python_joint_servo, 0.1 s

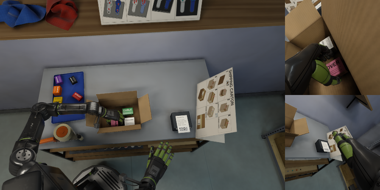R joints 77 70 -53 137 61 -77 53, 438 -222 298, 29 5 -95, 93 20 30, 30, tips 55 104 74, 27 144 97, 4 154 102, -18 145 97, -40 122 85. L joints 52 48 -65 102 69 -53 6, 487 140 39, -8 -9 -99, -73 69 0, 63, tips 15 -8 124, 21 -86 125, 4 -86 125, -12 -86 122, -28 -88 109. Torso joints 459. Base. Camera 314 -238 1237, 34 28 -90, 66 -75 1
right.servo_j([1.336, 1.230, -0.927, 2.388, 1.065, -1.336, 0.922])
right.gripper.move(0.030)
right.move_thumb(0.055, 0.104, 0.074)
right.move_index(0.027, 0.144, 0.097)
right.move_middle(0.004, 0.154, 0.102)
right.move_ring(-0.018, 0.145, 0.097)
right.move_little(-0.040, 0.122, 0.085)
left.servo_j([0.916, 0.842, -1.129, 1.773, 1.203, -0.926, 0.098])
left.gripper.move(0.063)
left.move_thumb(0.015, -0.008, 0.124)
left.move_index(0.021, -0.086, 0.125)
left.move_middle(0.004, -0.086, 0.125)
left.move_ring(-0.012, -0.086, 0.122)
left.move_little(-0.028, -0.088, 0.109)
torso.move(0.459)
base.move(0.000, 0.000, 0.000)

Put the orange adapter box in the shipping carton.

right.move_index(0.027, 0.143, 0.096)
right.move_middle(0.004, 0.154, 0.101)
right.move_ring(-0.017, 0.145, 0.098)
right.move_little(-0.040, 0.123, 0.084)
left.servo_j([0.989, 0.859, -1.091, 1.819, 1.258, -1.018, 0.124])
